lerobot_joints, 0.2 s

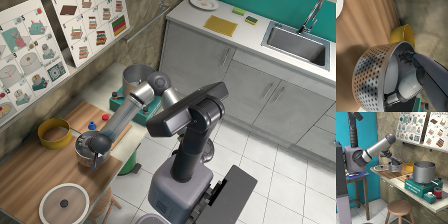R joints 126 12 59 117 -101 -72 86, 428 29 91, -3 -35 -94, 98 19 -10, 81, tips 6 -12 100, 17 110 90, 4 108 93, -10 110 89. Torso joints 754. Base. Camera -54 388 1020, 31 -60 -74, -79 -60 16
{"j1.pos": 125.6, "j2.pos": 11.7, "j3.pos": 59.3, "j4.pos": 117.0, "j5.pos": -101.5, "j6.pos": -71.8, "j7.pos": 86.1, "grip.pos": 100, "thumb_x.pos": 6.3, "thumb_y.pos": -12.0, "thumb_z.pos": 99.9, "index_x.pos": 16.7, "index_y.pos": 109.8, "index_z.pos": 90.2, "middle_x.pos": 3.9, "middle_y.pos": 107.5, "middle_z.pos": 93.4, "ring_x.pos": -9.9, "ring_y.pos": 110.0, "ring_z.pos": 88.6, "t1.pos": 754.0, "forward.pos": 0.0, "left.pos": 0.0, "turn_left.pos": 0.0}

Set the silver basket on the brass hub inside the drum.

{"j1.pos": 132.6, "j2.pos": 24.0, "j3.pos": 59.8, "j4.pos": 120.7, "j5.pos": -97.3, "j6.pos": -72.8, "j7.pos": 74.9, "grip.pos": 100, "thumb_x.pos": 18.3, "thumb_y.pos": -50.0, "thumb_z.pos": 61.9, "index_x.pos": 19.7, "index_y.pos": 117.8, "index_z.pos": 83.4, "middle_x.pos": 0.9, "middle_y.pos": 130.5, "middle_z.pos": 72.4, "ring_x.pos": -12.8, "ring_y.pos": 121.1, "ring_z.pos": 78.9, "t1.pos": 754.2, "forward.pos": 0.0, "left.pos": 0.0, "turn_left.pos": 0.0}
